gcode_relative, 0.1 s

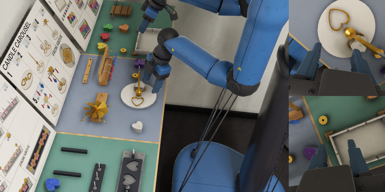R 439 -283 954, 38 -8 -92, -19 -98 0, 40. L 374 1 895, 22 2 -97, 62 -78 13, 56. Base. Camera 296 1131 1954, 6 -71 -70, -99 -12 3

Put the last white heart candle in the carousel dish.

T2 G91 G1 X-7.7 Y22.0 Z1.1 A0.9 B-1.2 C-8.8 S56.5
